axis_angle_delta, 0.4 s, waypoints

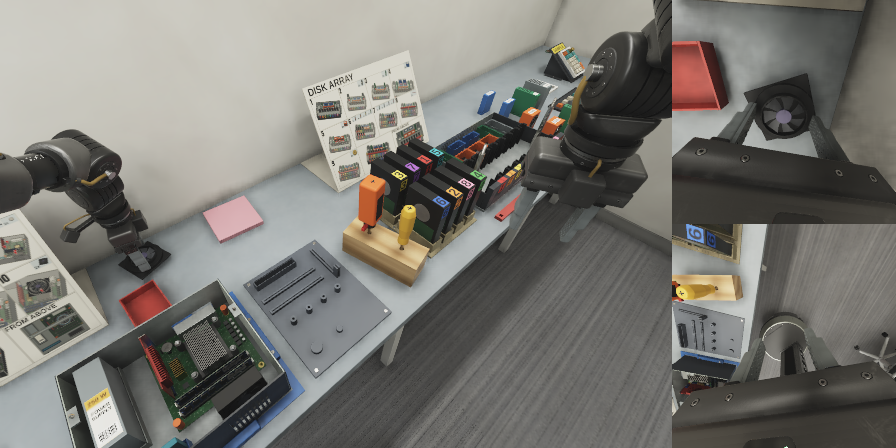R 430 -310 307, 0 0 -100, -41 -91 0, 56. L 636 434 26, 0 0 -100, 89 46 0, 74. Base. Head -3 47. Camera 130 -4 648, 68 -4 -73, -5 -100 0

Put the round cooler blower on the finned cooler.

right position: 0.0 0.0 0.0
left position: 0.0 0.0 0.0; rotation: -0.06 -0.94 -0.34 0.1; gripper: 3.4
base: 0.0 0.0 0.0
head: 0.2 0.1
